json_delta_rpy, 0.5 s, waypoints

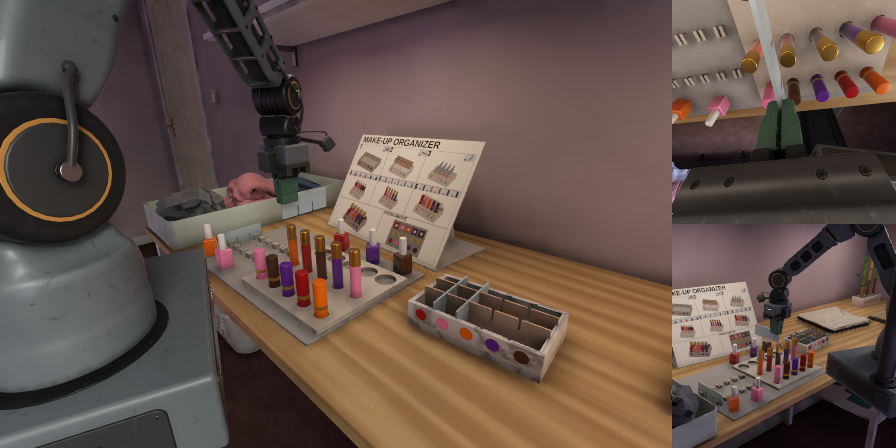R 348 306 189, 0 1 -100, 35 -94 -1, 2. Base. Camera 196 -352 358, 34 88 -33, 93 -38 -5

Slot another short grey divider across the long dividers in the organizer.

{"arm": {"position": {"x": 100.1, "y": -171.6, "z": -11.1}, "rotation": {"roll": -0.4, "pitch": 0.1, "yaw": 1.5}, "grip": 0.00}}
